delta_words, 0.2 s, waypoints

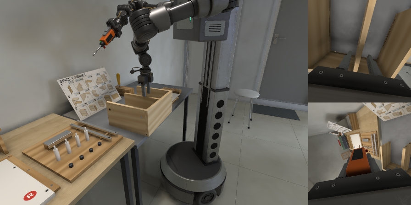R -296 36 1102, -39 57 -72, 28 82 50, 42. L -58 359 965, 0 100 0, 48 0 88, 45. Base. Camera 1279, -1 40 91, 100 3 0

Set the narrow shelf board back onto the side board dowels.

R right 1 up 1 near 1 tipaway 0 close 10 L right 1 down 8 near 1 tipaway 0 close 15 B500500500
